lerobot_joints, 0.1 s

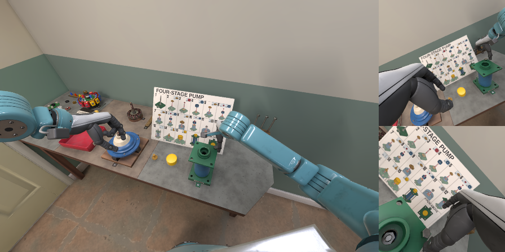R joints 32 34 -40 114 12 -94 61, 476 -221 191, 0 0 -100, 95 -32 0, 61, tips 15 -5 124, 15 98 126, 7 44 74. L joints 68 59 -62 125 73 -62 45, 418 141 341, -14 -31 -94, -91 42 0, 15, tips 15 -26 125, 15 -68 126, 7 -44 74. Torso joints 427. Base. Camera 113 -16 685, 68 -14 -72, -20 -98 0
{"right_j1.pos": 31.6, "right_j2.pos": 33.6, "right_j3.pos": -40.1, "right_j4.pos": 114.0, "right_j5.pos": 12.3, "right_j6.pos": -94.1, "right_j7.pos": 61.1, "right_grip.pos": 63, "right_thumb_x.pos": 14.8, "right_thumb_y.pos": -4.9, "right_thumb_z.pos": 124.2, "right_index_x.pos": 15.1, "right_index_y.pos": 98.1, "right_index_z.pos": 125.5, "right_middle_x.pos": 6.6, "right_middle_y.pos": 44.0, "right_middle_z.pos": 74.4, "left_j1.pos": 67.9, "left_j2.pos": 59.1, "left_j3.pos": -62.1, "left_j4.pos": 125.0, "left_j5.pos": 73.3, "left_j6.pos": -61.7, "left_j7.pos": 45.3, "left_grip.pos": 16, "left_thumb_x.pos": 15.2, "left_thumb_y.pos": -25.7, "left_thumb_z.pos": 124.6, "left_index_x.pos": 15.0, "left_index_y.pos": -68.2, "left_index_z.pos": 125.5, "left_middle_x.pos": 6.5, "left_middle_y.pos": -43.9, "left_middle_z.pos": 74.4, "t1.pos": 426.7, "forward.pos": 0.0, "left.pos": 0.0, "turn_left.pos": 0.0}

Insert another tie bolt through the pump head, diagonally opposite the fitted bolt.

{"right_j1.pos": 32.7, "right_j2.pos": 35.3, "right_j3.pos": -38.0, "right_j4.pos": 115.5, "right_j5.pos": 15.1, "right_j6.pos": -95.2, "right_j7.pos": 59.4, "right_grip.pos": 59, "right_thumb_x.pos": 14.8, "right_thumb_y.pos": 1.1, "right_thumb_z.pos": 124.2, "right_index_x.pos": 15.1, "right_index_y.pos": 93.1, "right_index_z.pos": 125.5, "right_middle_x.pos": 6.6, "right_middle_y.pos": 44.0, "right_middle_z.pos": 74.6, "left_j1.pos": 67.9, "left_j2.pos": 59.0, "left_j3.pos": -62.2, "left_j4.pos": 125.0, "left_j5.pos": 73.3, "left_j6.pos": -61.7, "left_j7.pos": 45.4, "left_grip.pos": 16, "left_thumb_x.pos": 15.3, "left_thumb_y.pos": -25.8, "left_thumb_z.pos": 124.5, "left_index_x.pos": 15.0, "left_index_y.pos": -68.4, "left_index_z.pos": 125.3, "left_middle_x.pos": 6.5, "left_middle_y.pos": -44.1, "left_middle_z.pos": 74.0, "t1.pos": 426.7, "forward.pos": 0.0, "left.pos": 0.0, "turn_left.pos": 0.0}
